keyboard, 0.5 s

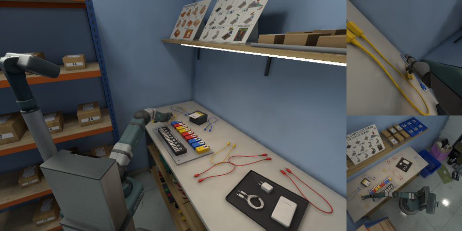R -53 752 1385, 21 89 40, 16 -44 88, 0, tips 56 104 75, 22 115 120, 4 117 124. Base. Camera 742, -1 45 89, 100 3 0

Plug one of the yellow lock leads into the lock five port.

> d1 r15 w2 middle -1 0 -1
